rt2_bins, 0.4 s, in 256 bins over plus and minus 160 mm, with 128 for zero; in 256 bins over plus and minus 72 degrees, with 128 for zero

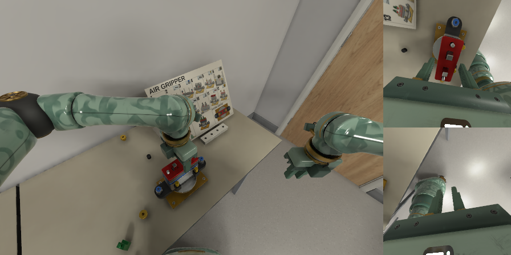R 338 -321 142, 0 0 -100, 1 -100 0, 23. L 373 36 164, 0 -1 -100, -78 -63 0, 59. Base. Head 0 48. Camera 131 0 593, 67 0 -74, 0 -100 0

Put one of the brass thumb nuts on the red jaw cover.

0 128 128 128 128 128 128 203 141 146 157 128 128 158 119 128 128 128 128 128
